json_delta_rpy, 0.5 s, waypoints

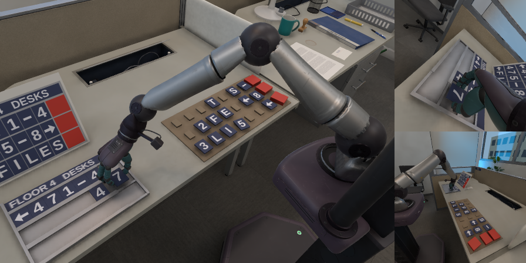R 390 547 36, 0 0 -100, -22 97 0, 40, tips 15 19 124, 24 73 126, 7 74 125, -10 43 56, -22 41 51. Base. Camera -141 657 794, 56 -41 -72, -49 -86 10

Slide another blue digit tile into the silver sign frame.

{"arm": {"position": {"x": -0.8, "y": -1.5, "z": -16.1}, "grip": 0.25, "thumb": {"thumb_x": 0.9, "thumb_y": 11.5, "thumb_z": -2.0}, "index": {"index_x": -0.6, "index_y": -5.8, "index_z": -1.0}, "middle": {"middle_x": -0.2, "middle_y": -5.9, "middle_z": -1.7}, "ring": {"ring_x": -0.1, "ring_y": 0.3, "ring_z": -0.3}, "little": {"little_x": 0.7, "little_y": -0.9, "little_z": 0.8}}, "base": {"forward": -0.1, "left": -0.1, "turn_left": 0.0}}
